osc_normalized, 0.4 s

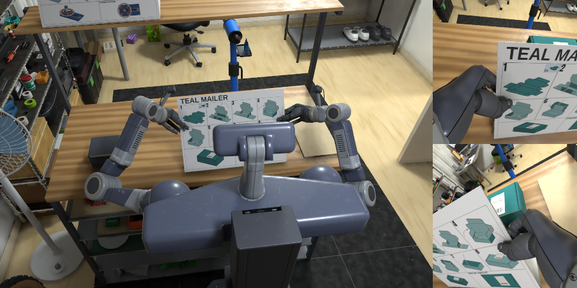R 526 -216 1043, 5 90 -42, 93 -20 -30, 0, tips 15 39 124, 19 52 126, 3 51 125, -13 49 122, -28 49 109. L 524 161 1044, -10 -66 -75, -93 -21 31, 0, tips 16 -38 123, 21 -51 125, 6 -51 126, -13 -52 121, -27 -49 110. Base. Camera -470 128 1926, 71 -6 -71, -11 -99 -2

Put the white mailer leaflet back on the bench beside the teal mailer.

[-0.038, 0.000, -0.052, 0.000, 0.000, 0.000, 1.00, 0.000, 0.000, 0.000, 0.000, 0.000, 0.000, 0.000, 0.000, 0.000, 0.000, 0.000, 0.000, -0.011, 0.002, 0.001, -0.040, -0.002, -0.054, 0.000, 0.000, 0.000, 1.00, 0.000, 0.000, 0.000, 0.001, -0.007, 0.005, 0.004, 0.006, -0.006, 0.003, 0.007, -0.003, 0.000, 0.000, 0.000, 0.000, 0.000, 0.000]
